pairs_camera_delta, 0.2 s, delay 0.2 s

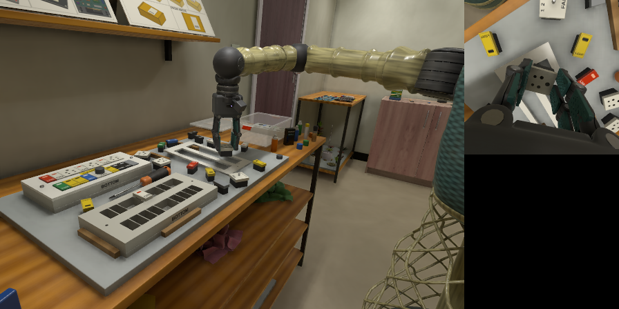R -19 -35 843, -4 94 34, -97 5 -24, 41. Base. Camera 1138, 5 -94 -34

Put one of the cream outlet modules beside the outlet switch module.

position x=-58 y=+25 z=-78 rotation rx=-0.8 ry=+11.4 rz=+4.6 grip=-9 | base forward=+0 left=+0 turn_left=+0.0
